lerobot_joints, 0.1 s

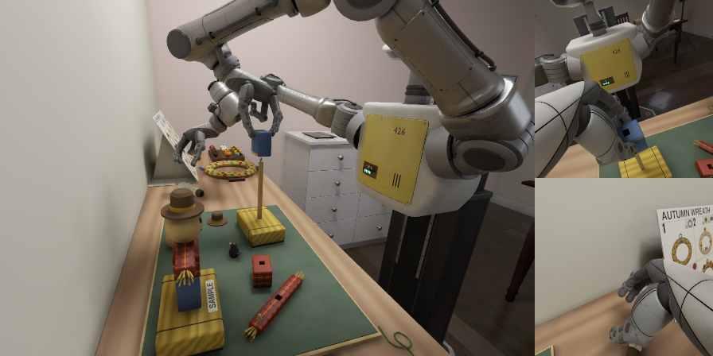R joints 91 82 -84 112 -120 66 -60, 657 -306 938, 39 33 -86, 64 -76 0, 50, tips 13 18 134, 26 84 136, 7 83 136, -11 43 71. L joints 133 22 -130 68 -10 110 50, 488 -12 1074, -2 33 -94, 100 6 0, 28, tips 15 -26 134, 25 -71 135, 7 -70 135, -11 -46 60. Torso joints 565. Base. Camera 665 553 1156, -31 -90 -31, -95 31 3
{"right_j1.pos": 91.5, "right_j2.pos": 81.8, "right_j3.pos": -83.8, "right_j4.pos": 111.9, "right_j5.pos": -120.4, "right_j6.pos": 66.4, "right_j7.pos": -59.6, "right_grip.pos": 48, "right_thumb_x.pos": 13.2, "right_thumb_y.pos": 17.8, "right_thumb_z.pos": 134.4, "right_index_x.pos": 25.5, "right_index_y.pos": 83.7, "right_index_z.pos": 135.6, "right_middle_x.pos": 7.0, "right_middle_y.pos": 83.5, "right_middle_z.pos": 135.6, "right_ring_x.pos": -11.0, "right_ring_y.pos": 43.5, "right_ring_z.pos": 71.4, "left_j1.pos": 133.5, "left_j2.pos": 22.1, "left_j3.pos": -129.7, "left_j4.pos": 67.8, "left_j5.pos": -10.2, "left_j6.pos": 109.9, "left_j7.pos": 50.2, "left_grip.pos": 27, "left_thumb_x.pos": 14.6, "left_thumb_y.pos": -26.3, "left_thumb_z.pos": 134.1, "left_index_x.pos": 25.4, "left_index_y.pos": -70.7, "left_index_z.pos": 135.2, "left_middle_x.pos": 6.9, "left_middle_y.pos": -70.4, "left_middle_z.pos": 135.5, "left_ring_x.pos": -11.0, "left_ring_y.pos": -46.4, "left_ring_z.pos": 59.8, "t1.pos": 564.7, "forward.pos": 0.0, "left.pos": 0.0, "turn_left.pos": 0.0}

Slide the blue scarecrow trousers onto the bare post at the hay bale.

{"right_j1.pos": 91.4, "right_j2.pos": 81.8, "right_j3.pos": -83.8, "right_j4.pos": 111.9, "right_j5.pos": -120.4, "right_j6.pos": 66.4, "right_j7.pos": -59.6, "right_grip.pos": 48, "right_thumb_x.pos": 13.0, "right_thumb_y.pos": 18.0, "right_thumb_z.pos": 134.4, "right_index_x.pos": 25.5, "right_index_y.pos": 83.8, "right_index_z.pos": 135.6, "right_middle_x.pos": 7.0, "right_middle_y.pos": 83.4, "right_middle_z.pos": 135.6, "right_ring_x.pos": -10.5, "right_ring_y.pos": 43.5, "right_ring_z.pos": 71.5, "left_j1.pos": 133.0, "left_j2.pos": 22.9, "left_j3.pos": -129.1, "left_j4.pos": 69.3, "left_j5.pos": -10.5, "left_j6.pos": 107.9, "left_j7.pos": 49.5, "left_grip.pos": 13, "left_thumb_x.pos": 14.6, "left_thumb_y.pos": -44.4, "left_thumb_z.pos": 129.9, "left_index_x.pos": 24.4, "left_index_y.pos": -62.9, "left_index_z.pos": 132.8, "left_middle_x.pos": 6.0, "left_middle_y.pos": -61.1, "left_middle_z.pos": 132.4, "left_ring_x.pos": -11.0, "left_ring_y.pos": -45.6, "left_ring_z.pos": 60.4, "t1.pos": 564.7, "forward.pos": 0.2, "left.pos": 0.1, "turn_left.pos": 0.0}
